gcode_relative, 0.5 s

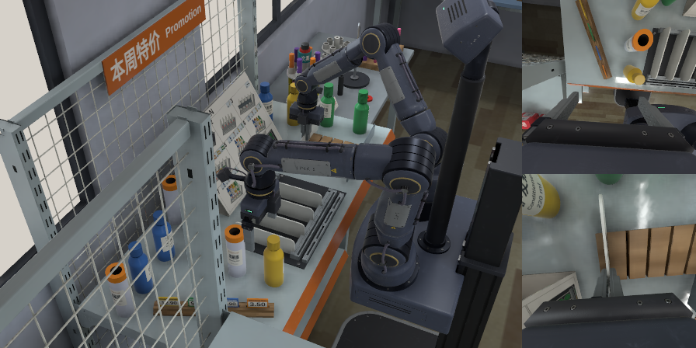R 500 -353 53, 0 0 -100, -100 0 0, 3. L 335 346 291, 0 0 -100, 0 -100 0, 110. Base. Camera -113 1234 1278, 35 -69 -64, -90 -43 -2

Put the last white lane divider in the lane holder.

T1 G91 G1 X-10.4 Y22.7 Z65.3 A0.0 B-0.1 C13.3 S0.3
T2 G91 G1 X0.0 Y-0.1 Z0.1
